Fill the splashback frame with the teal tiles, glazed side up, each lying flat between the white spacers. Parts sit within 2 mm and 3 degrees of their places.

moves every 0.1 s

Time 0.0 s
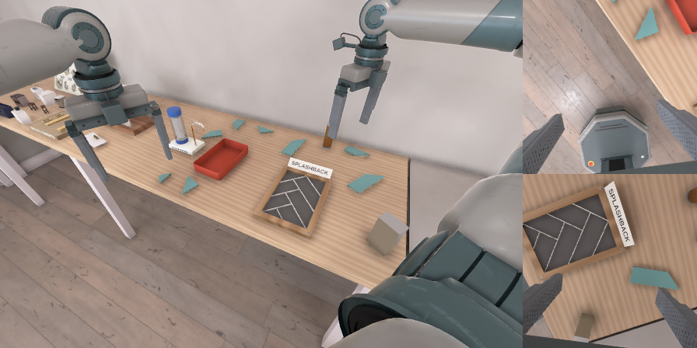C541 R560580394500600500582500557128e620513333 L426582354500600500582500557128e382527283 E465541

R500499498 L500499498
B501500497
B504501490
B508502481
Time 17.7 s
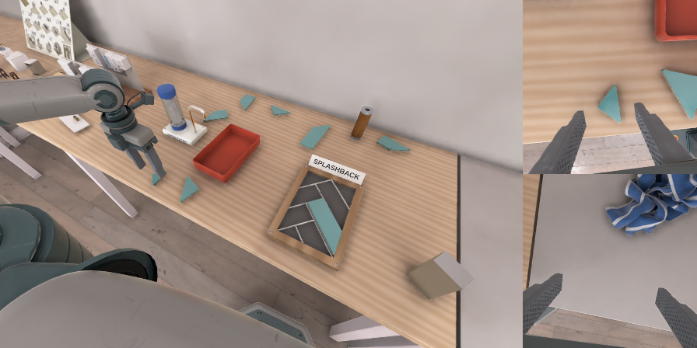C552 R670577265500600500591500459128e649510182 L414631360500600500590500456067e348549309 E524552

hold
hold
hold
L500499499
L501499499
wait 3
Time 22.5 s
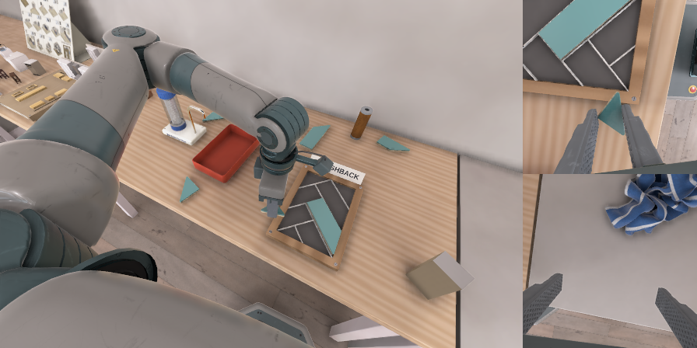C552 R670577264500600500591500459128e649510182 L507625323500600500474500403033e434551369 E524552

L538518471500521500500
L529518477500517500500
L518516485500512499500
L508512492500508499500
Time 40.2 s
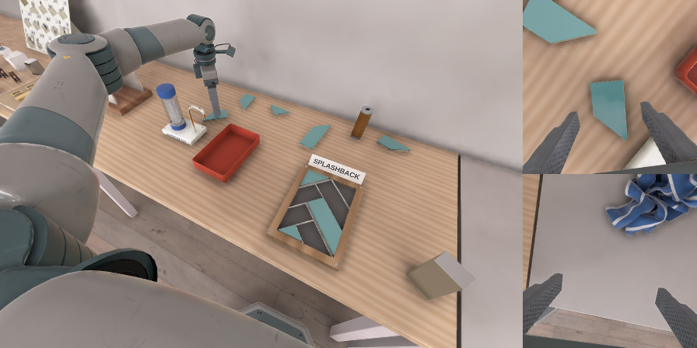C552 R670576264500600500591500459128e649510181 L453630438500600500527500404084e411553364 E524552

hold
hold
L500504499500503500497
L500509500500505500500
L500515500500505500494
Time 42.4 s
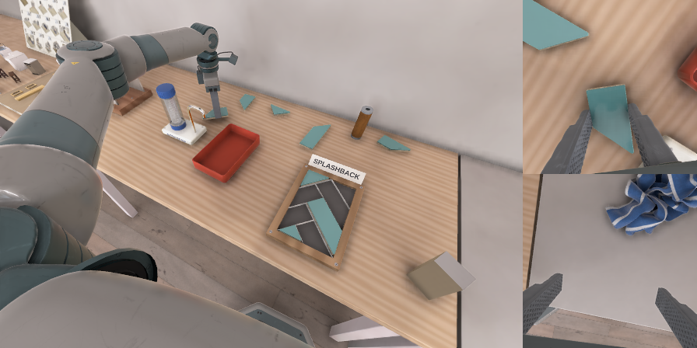C552 R670576264500600500591500459128e649510181 L455634437500600500521500402050e412555364 E524552

L537458473
L543461465500499500500
L546468460
L547473456e506487502
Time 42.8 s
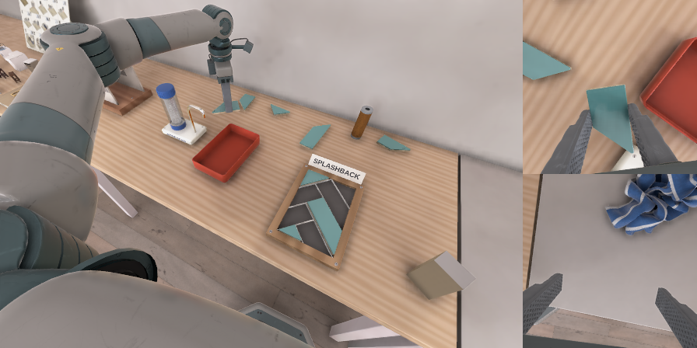C552 R670576264500600500591500459128e649510181 L469621427499600501522501403050e411548364 E524552

L547479452499499499500e507488502
L547483449e510490503
L545487447499499499500e513493504
L544490445499499500500e515494504
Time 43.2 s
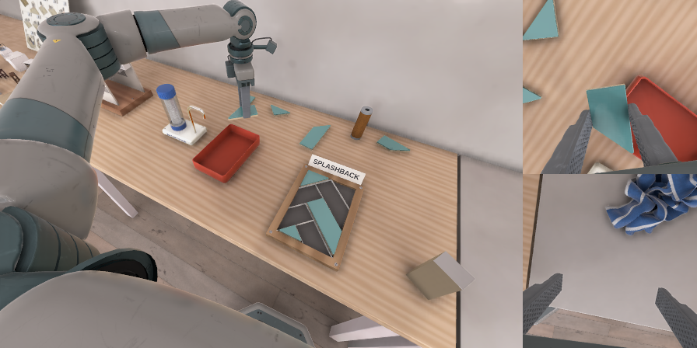C552 R670577264500600500591500459128e649511181 L486615410500600501523501403050e413544365 E524552

L541493443
L540496441499499500500
L537500439499499499500
L535503438499499499500
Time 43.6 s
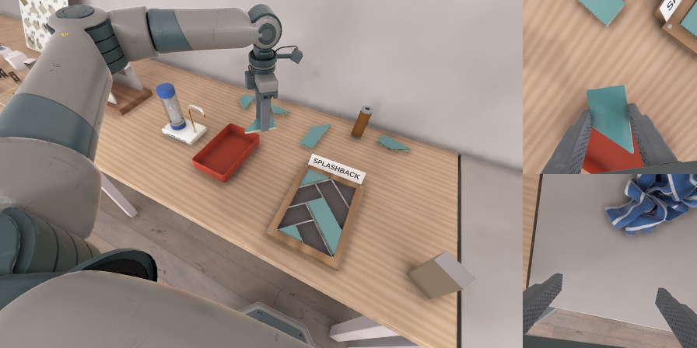C552 R670576264500600500591500459128e649510181 L498613393499600501524501403050e418542366 E524552

L532506437499499499500
L530508437e525502505
L527511436499499500500
L524513436499499500500
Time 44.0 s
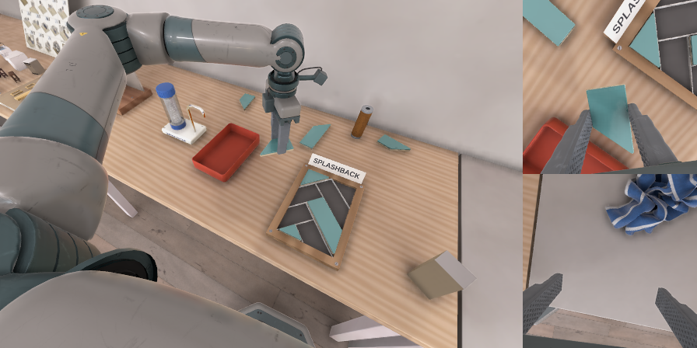C552 R670576264500600500591500459128e649510181 L511615369500600501526501403050e426542368 E524552

L521515435
L519518435499499499500
L516520435
L513522436499499500500
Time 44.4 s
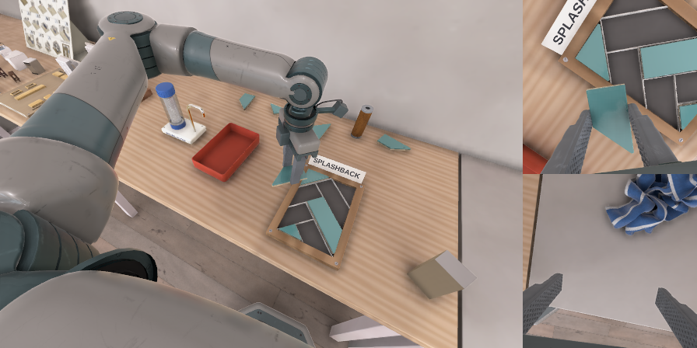C552 R670575264500600500591500459128e649510182 L518620349500600501527501404050e437546369 E524552

L509522443499499500500
L505521452
L502517466
L500512478
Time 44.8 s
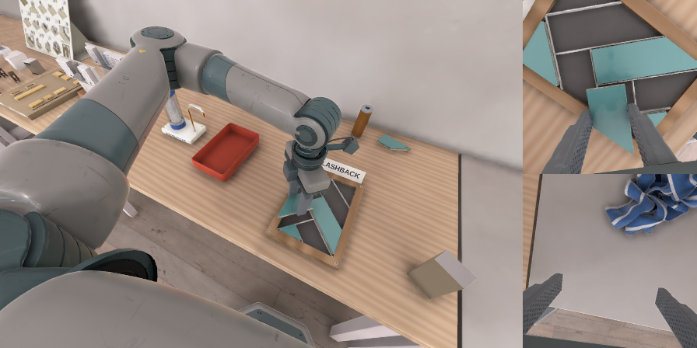C552 R670575264500600500591500459128e648510182 L521628330500600500528500404050e447552370 E524552

L499507489500499500500
hold
L499500499
hold
hold
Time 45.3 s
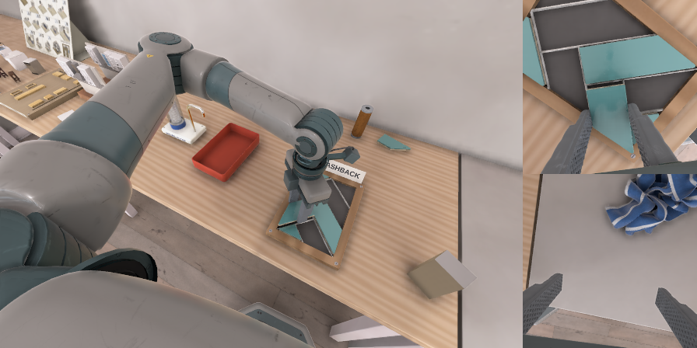C552 R670575264500600500591500459128e648510182 L521631326500600500529500404050e449554369 E524552

hold
hold
L498499500
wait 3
L499503500
L499507501
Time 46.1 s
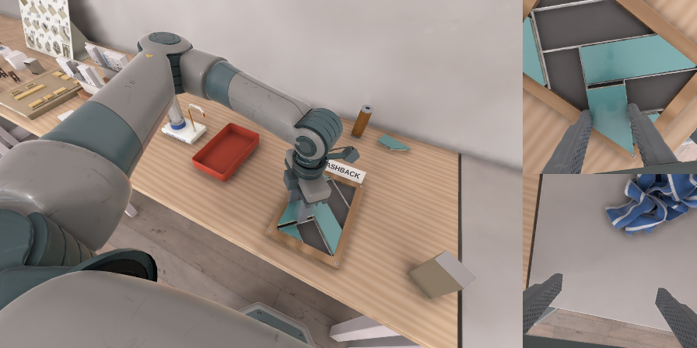C552 R670575264500600500591500459128e648510182 L521631326500600500529500404050e449554369 E524552

L499510501
L499510500
L499508499
L499505499
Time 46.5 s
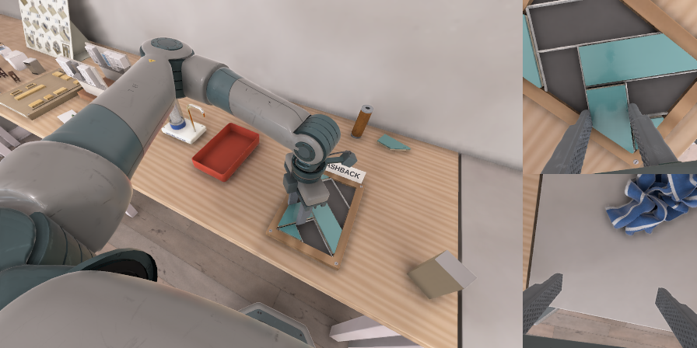C552 R670575264500600500591500459128e648510182 L521635326500600500529500404050e449557369 E524552

L499503500
L499502500
hold
hold
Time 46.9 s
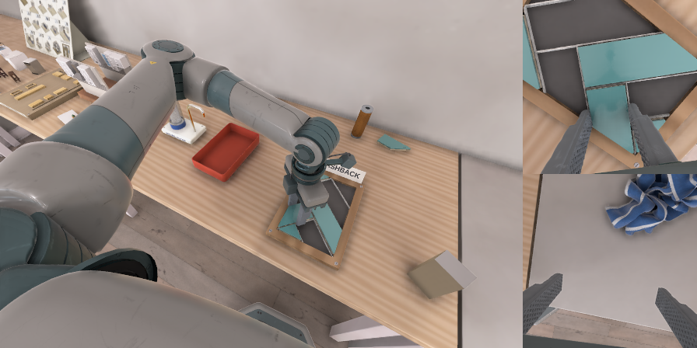C552 R670575264500600500591500459128e648510182 L521636327500600500529500404050e449558369 E524552

hold
L498500499500500500510
L498500499500500500507
hold
L499499500
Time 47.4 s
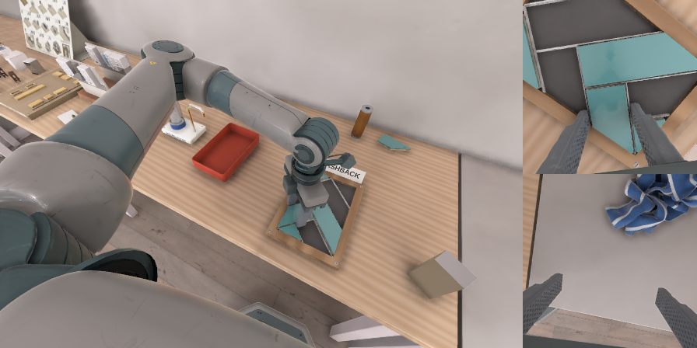C552 R670575264500600500591500459128e648510182 L521636327500600500529500404057e448558369 E524552

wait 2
L499492500
L500484503500499499500
L503473514500497499500
L508466528500493500509
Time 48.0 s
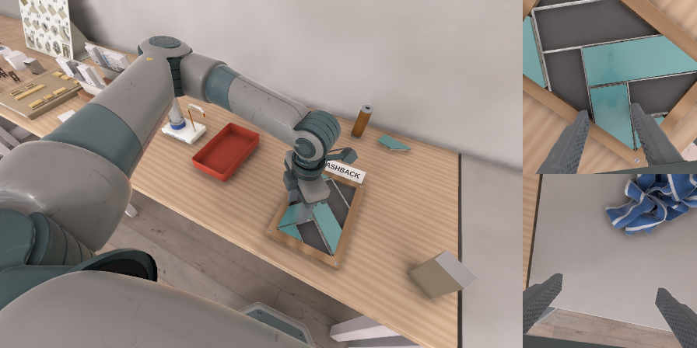C552 R670575264500600500591500459128e648510182 L521632328500600500530500405057e448555369 E524552

L512468543500490500500
L515475553500487500517
L517485559500486500500
L518490562500485500509e503493501
